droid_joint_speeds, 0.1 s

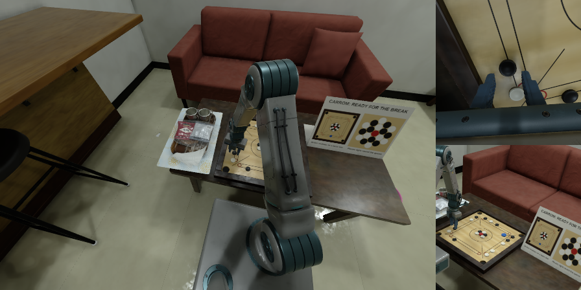R joints -25 44 -2 113 3 23 34, 480 184 527, -1 -1 -100, -21 -98 1, 38. Torso joints 265. Base. Camera -6 167 1266, 56 13 -82, 23 -97 0

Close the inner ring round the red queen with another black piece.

[0.00, 0.10, 0.00, -0.01, 0.01, -0.09, 0.00, 0.65, 0.001, 0.000, 0.000, 0.00]
